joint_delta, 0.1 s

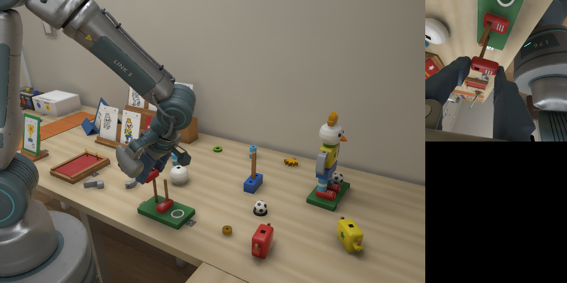R joints 6 9 130 24 67 -149, 324 62 880, -33 42 -84, -79 -61 1, 49. Torso joints 28. Camera 258 -709 1329, 29 86 -43, 94 -33 -3

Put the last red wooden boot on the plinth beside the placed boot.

R500505503501493496491
